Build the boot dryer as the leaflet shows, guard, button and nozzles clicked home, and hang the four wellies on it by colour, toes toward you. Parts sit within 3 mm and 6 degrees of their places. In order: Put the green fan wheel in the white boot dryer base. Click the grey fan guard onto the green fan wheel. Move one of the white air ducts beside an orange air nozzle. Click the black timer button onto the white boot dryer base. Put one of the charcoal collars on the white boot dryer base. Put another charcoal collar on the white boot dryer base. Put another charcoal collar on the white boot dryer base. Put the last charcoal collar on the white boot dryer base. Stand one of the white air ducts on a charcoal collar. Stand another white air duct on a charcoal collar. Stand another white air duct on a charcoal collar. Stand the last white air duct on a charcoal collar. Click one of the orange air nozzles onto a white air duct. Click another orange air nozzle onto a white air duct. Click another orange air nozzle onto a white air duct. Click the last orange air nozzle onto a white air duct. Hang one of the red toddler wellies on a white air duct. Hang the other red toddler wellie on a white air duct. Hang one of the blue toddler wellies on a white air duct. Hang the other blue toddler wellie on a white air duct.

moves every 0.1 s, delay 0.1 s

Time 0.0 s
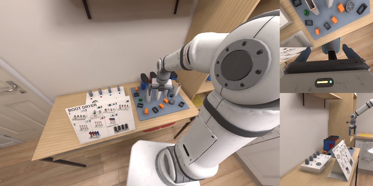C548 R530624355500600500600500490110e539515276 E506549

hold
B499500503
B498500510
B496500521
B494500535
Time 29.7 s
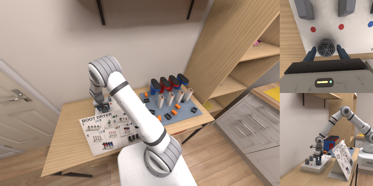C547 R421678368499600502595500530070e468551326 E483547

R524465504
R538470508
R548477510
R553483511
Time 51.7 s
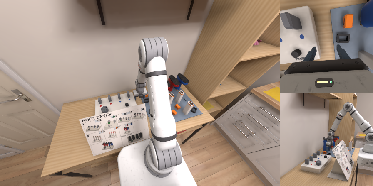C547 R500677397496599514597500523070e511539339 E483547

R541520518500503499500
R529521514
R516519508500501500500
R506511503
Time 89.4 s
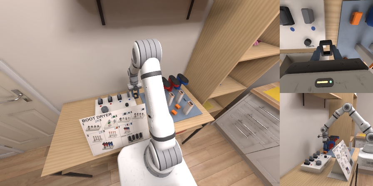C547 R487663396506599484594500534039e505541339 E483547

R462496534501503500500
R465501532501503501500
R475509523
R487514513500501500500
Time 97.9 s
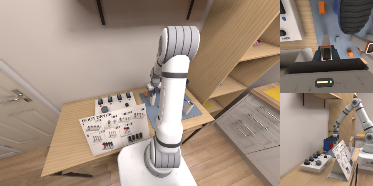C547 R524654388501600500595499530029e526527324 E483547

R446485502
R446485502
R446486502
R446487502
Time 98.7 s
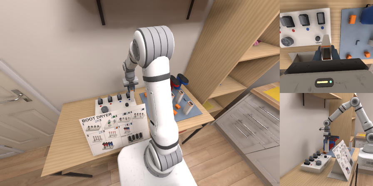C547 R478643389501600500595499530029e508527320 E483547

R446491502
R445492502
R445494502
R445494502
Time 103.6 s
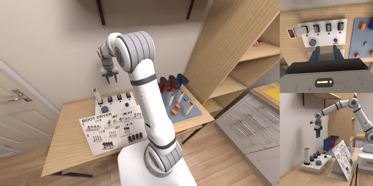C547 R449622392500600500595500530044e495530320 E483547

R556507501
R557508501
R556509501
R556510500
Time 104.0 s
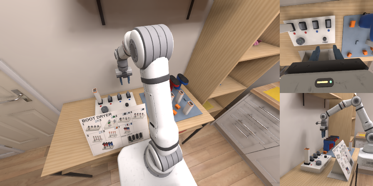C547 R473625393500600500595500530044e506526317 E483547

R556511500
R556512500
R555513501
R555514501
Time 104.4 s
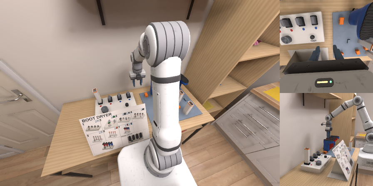C547 R497630393500600500595500530044e515524315 E483547

R555514501
R555514500
R555515500
R554516501
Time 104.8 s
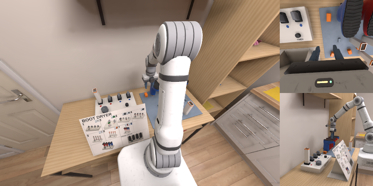C547 R520637394500600500595500530044e523524317 E483547

R554516501
R554517501
R554517501
R554518501
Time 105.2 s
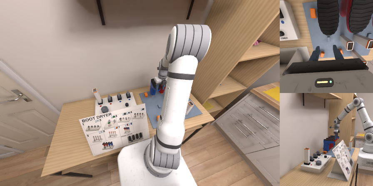C547 R543644394500600500595500530044e531526321 E483547

R554519501
R551519500
R539517500
R526515501
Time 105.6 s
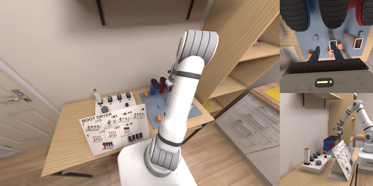C547 R565652394500600500595500530044e542531327 E483547

R512509500
R504503500
hold
hold
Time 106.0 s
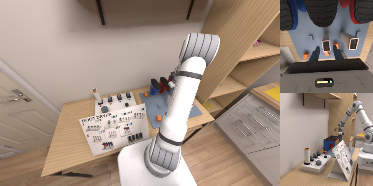C547 R570655395500600500595500530044e546534330 E483547

hold
hold
R500508500
R500516500
R500521500
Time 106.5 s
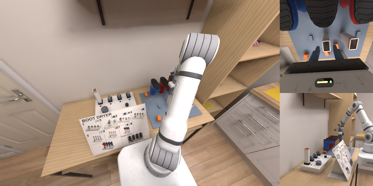C547 R570656395500600500595500530044e546534331 E483547

R500521500
R500519499
R500517499
R500510500
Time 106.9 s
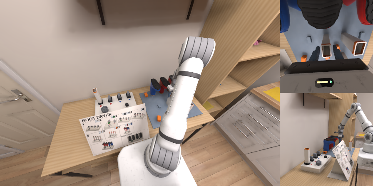C547 R570665395500600500595500530044e548538335 E483547

hold
hold
R500499499500500500480
hold
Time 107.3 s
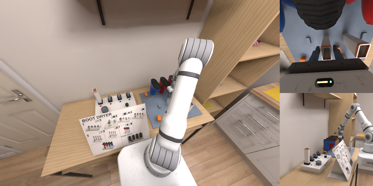C547 R570667395500600500595500530044e549539336 E483547

R500500500
hold
hold
hold
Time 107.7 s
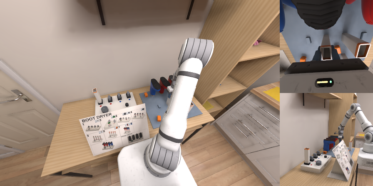C547 R570667395500600500595500530029e549539336 E483547

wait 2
R500489500
R498478499
R490473497
R479476495
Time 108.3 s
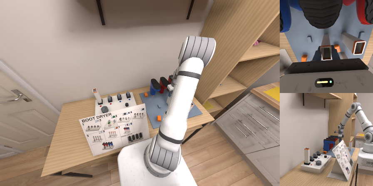C547 R570662394500600500595500530029e547537334 E483547

R465482493
R453487491
R447489490
R446490491
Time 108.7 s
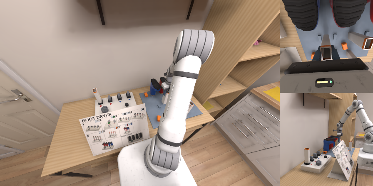C547 R553654391501600500595499530029e539530327 E483547

R446490492
R446490493
R446490494
R446490496
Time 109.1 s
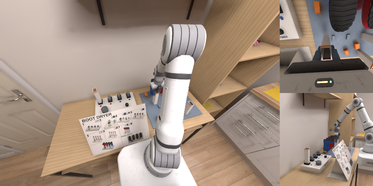C547 R530650388501600500595499530029e529526322 E483547

R446490497
R445490499
R445490500
R446491501
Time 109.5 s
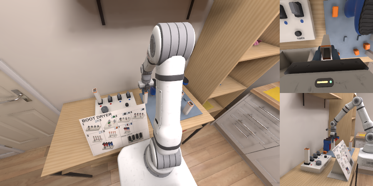C547 R507646386501600500595499530029e519525318 E483547

R446491502
R445491504
R445490505
R446490506
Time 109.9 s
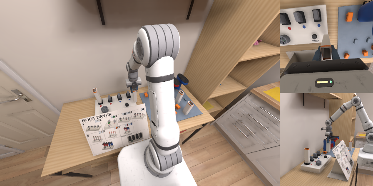C547 R484642387501600500595499530029e510526318 E483547

R447491507
R446491508
R446491509
R446491510
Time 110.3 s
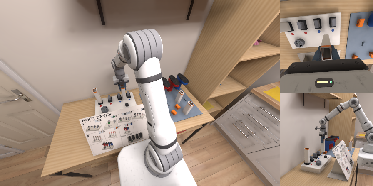C547 R460638390501600500595499530029e501529321 E483547

R447491512
R447492513
R448495513
R452500512
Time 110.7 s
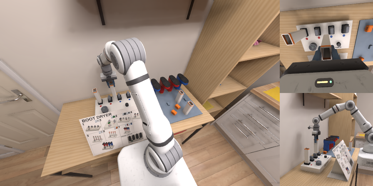C547 R438635395501600500595499530029e489536326 E483547

R466507508
R481513505
R493510502
hold
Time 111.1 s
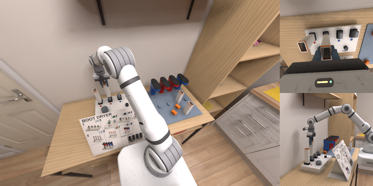C547 R425638398500600500595500530029e480545331 E483547

hold
hold
hold
hold
R500505500
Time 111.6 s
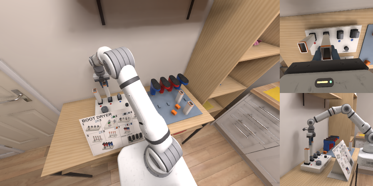C547 R425639398500600500595500530029e480545331 E483547

R500510500
R500511500
R500510500
R501512499
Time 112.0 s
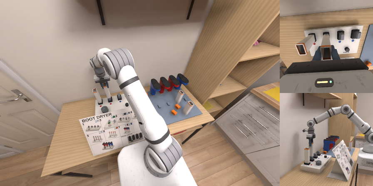C547 R425643398500600500595500530029e479546332 E483547

R500516499
R500517500
R500515500
R500510500
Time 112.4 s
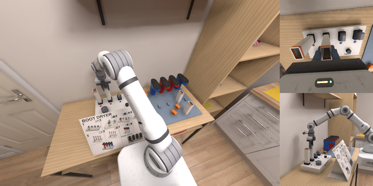C547 R425649398500600500595500530029e478548333 E483547

R500506500
R500503500
hold
hold
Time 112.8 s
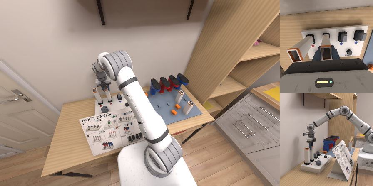C547 R425652398500600500595500530029e477550334 E483547

R500501500500500500512
hold
hold
hold
hold
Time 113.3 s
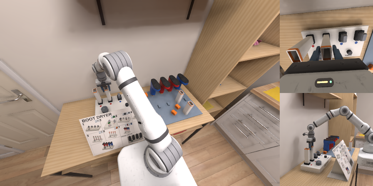C547 R425652398500600500595500530041e477550334 E483547

hold
R500486500
R501470500
R504455499
R508449500500500500503
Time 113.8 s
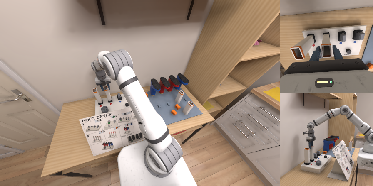C547 R425646398500600500595500530041e479548333 E483547

R519450500
R532457500
R545468500
R553480501
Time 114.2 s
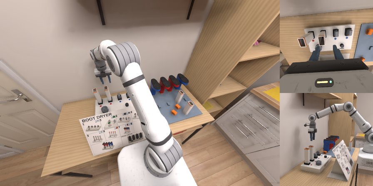C547 R433626398500600500595500530044e487539327 E483547

R556491501500500500500
R557498501
R557502501
R557504501
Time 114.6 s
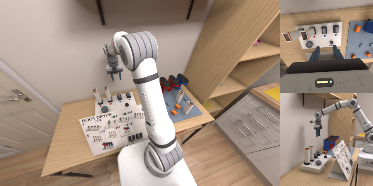C547 R456621399499600500595501530044e499530322 E483547

R557506501
R557507501
R557508500
R557508501
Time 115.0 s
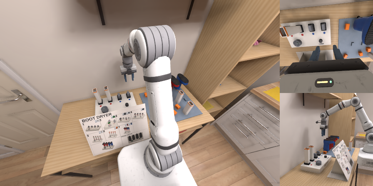C547 R480623400499600500595501530044e510526319 E483547

R557509501
R557510501
R556511500
R556512501
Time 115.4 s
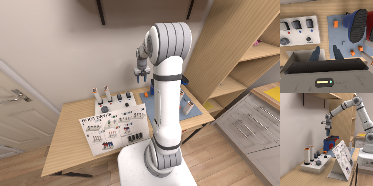C547 R505627400499600500595501530044e518525318 E483547

R556513501
R556514501
R555514501
R555514501
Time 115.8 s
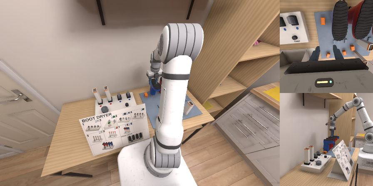C547 R529633401499600500595501530044e527526321 E483547

R555515501
R555516501
R555516501
R555516501
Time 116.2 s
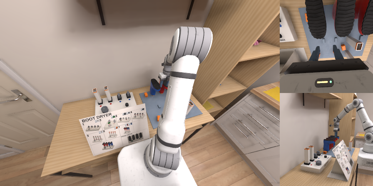C547 R552639401499600500595501530044e536529325 E483547

R555517501
R554518501
R554519501
R551519501
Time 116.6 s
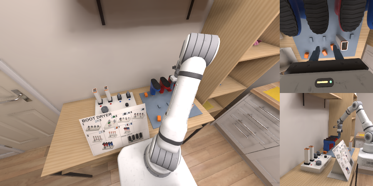C547 R576647402499600500595501530044e548535331 E483547

R540518500
R527515500
R513509500
hold
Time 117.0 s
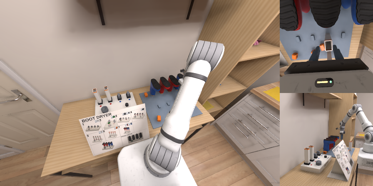C547 R593654402500600500595500530044e558541335 E483547

hold
hold
R500499500
hold
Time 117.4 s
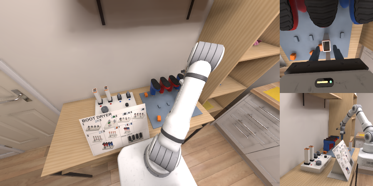C547 R594655402500600500595500530044e558542335 E483547

R500499500
R500499500
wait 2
R500508500
R500516500
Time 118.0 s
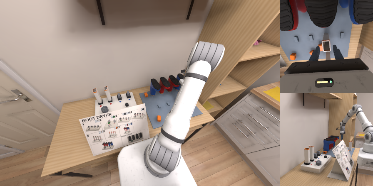C547 R594655402500600500595500530044e558542335 E483547

R500521500
R500521500
R500520499
R500517500
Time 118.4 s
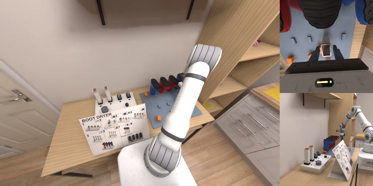C547 R594664402500600500595500530044e560545338 E483547

R500510500
hold
hold
R500499500500500500480
R500500500
